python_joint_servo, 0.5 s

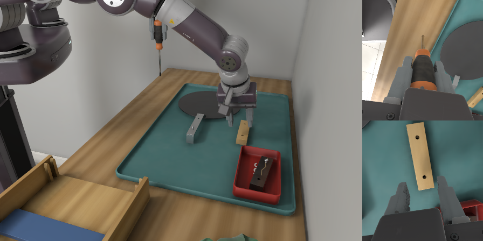R joints 15 67 19 38 26 47 -98, 655 -278 77, 28 25 -93, 90 -42 15, 42. L joints -17 19 23 89 0 49 94, 455 69 239, 0 0 -100, 98 -22 0, 30. Torso joints 808. Base. Camera 402 -921 456, 12 86 -49, 99 -13 0
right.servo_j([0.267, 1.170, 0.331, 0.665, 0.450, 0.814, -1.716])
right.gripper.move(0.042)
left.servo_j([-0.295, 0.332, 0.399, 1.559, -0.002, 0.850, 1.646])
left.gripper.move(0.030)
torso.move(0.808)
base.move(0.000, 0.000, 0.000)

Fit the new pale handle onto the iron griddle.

right.servo_j([0.240, 1.381, 0.225, 0.526, 0.421, 0.836, -1.663])
left.servo_j([-0.295, 0.331, 0.399, 1.560, -0.002, 0.850, 1.646])
left.gripper.move(0.021)
